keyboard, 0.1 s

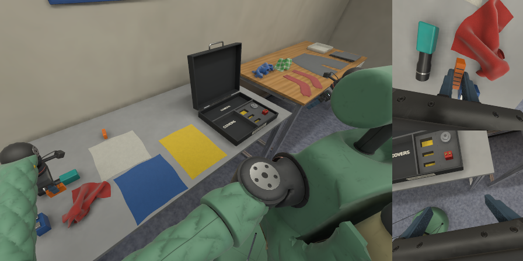R 682 538 817, -29 91 31, 74 0 68, 110. L -541 669 346, -1 100 1, 68 1 -74, 17. Base. Camera 772, 3 69 72, 100 -4 0

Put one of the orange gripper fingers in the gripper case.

L> d18 r6 w12 x6
